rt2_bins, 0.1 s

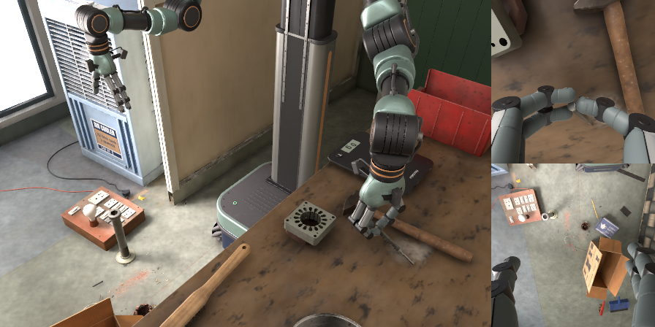R 544 -237 895, 0 0 -100, 0 100 0, 126, tips 0 -75 146, 12 74 147, -12 74 147. L 500 620 894, -1 4 -100, -93 38 2, 1, tips 0 11 130, 12 -5 129, -12 -8 131. Camera 1131 843 1562, -58 -53 -62, -67 74 -1

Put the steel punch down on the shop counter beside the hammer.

0 128 128 128 128 128 128 0 128 128 128 128 128 128 128 128 128 128 125 121 126 128 128 255 128 128 128 128 128 128 128 128 128
